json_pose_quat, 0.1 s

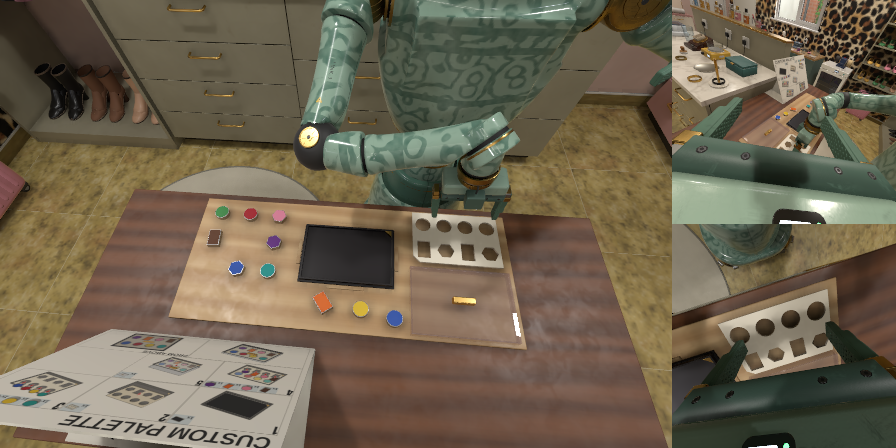R 386 4 888, 0 14 -99, 6 99 14, 110. L 401 207 1197, 54 -81 -22, -83 -55 -2, 110. Base. Camera 782 -223 1484, -50 -6 -86, -9 100 -2
{"right": {"position": [0.386, 0.004, 0.888], "rotation": [0.000, -0.028, -0.997, -0.069], "gripper": 0.110}, "left": {"position": [0.401, 0.207, 1.197], "rotation": [0.289, 0.684, -0.374, 0.555], "gripper": 0.110}, "base": [0.000, 0.000, 0.000]}

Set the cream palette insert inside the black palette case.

{"right": {"position": [0.382, -0.004, 0.889], "rotation": [0.004, -0.019, -0.999, -0.025]}, "left": {"position": [0.402, 0.207, 1.197]}, "base": [0.000, 0.000, 0.001]}
